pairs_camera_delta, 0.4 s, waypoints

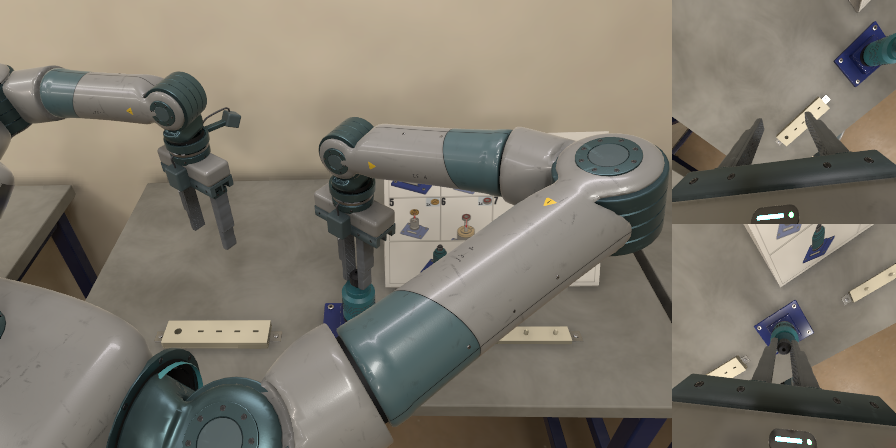R 36 90 911, 6 76 65, 73 41 -55, 24. L -223 13 955, 6 76 65, 77 38 -51, 77. Base. Camera 1654, -6 -76 -65

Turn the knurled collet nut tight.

R: position x=-1 y=+1 z=+0 rotation rx=+3.7 ry=+47.1 rz=+40.1 grip=-24 | L: position x=+0 y=+0 z=+0 | base forward=+0 left=+0 turn_left=+0.0
